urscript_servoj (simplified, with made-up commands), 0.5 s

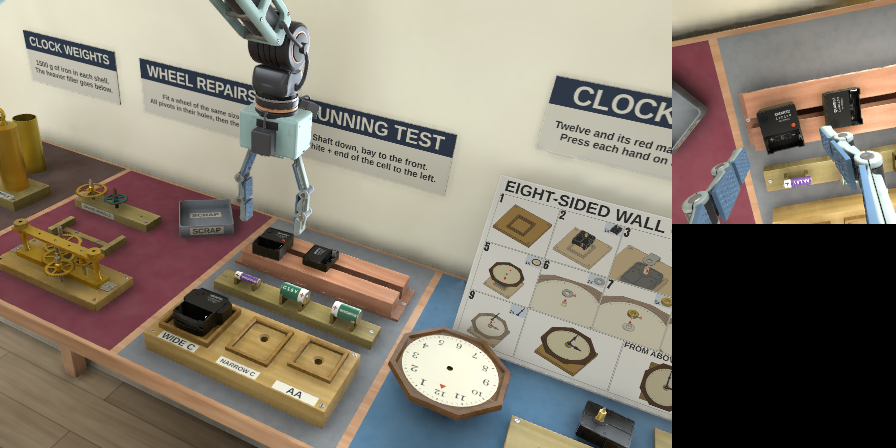R joints -4 51 17 81 -17 51 -6, 592 151 104, -1 -1 -100, 54 -84 0, 84. Torso joints 351. Camera 163 -526 575, 55 66 -51, 80 -60 9
servoj([-0.0767, 0.8859, 0.2971, 1.4137, -0.3009, 0.8964, -0.1051])
rq_move(100)
set_torso([0.351])

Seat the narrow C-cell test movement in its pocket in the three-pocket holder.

servoj([-0.0861, 0.9033, 0.2953, 1.3794, -0.3029, 0.9035, -0.1039])
